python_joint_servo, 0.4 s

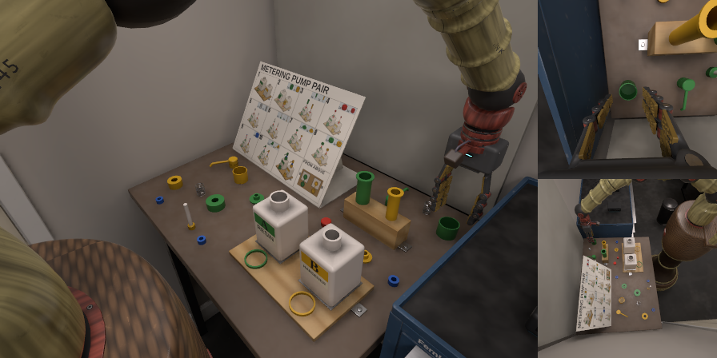R joints -6 64 18 50 0 47 -3, 796 82 80, 0 0 -100, -16 99 0, 61. Torso joints 413. Base. Camera 193 -232 610, 36 72 -59, 87 -49 -8
arm.servo_j([-0.106, 1.117, 0.320, 0.871, 0.002, 0.827, -0.057])
arm.gripper.move(0.061)
torso.move(0.413)
base.move(0.000, 0.000, 0.000)

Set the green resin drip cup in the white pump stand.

arm.servo_j([-0.107, 1.177, 0.324, 0.838, 0.006, 0.793, -0.058])
arm.gripper.move(0.039)
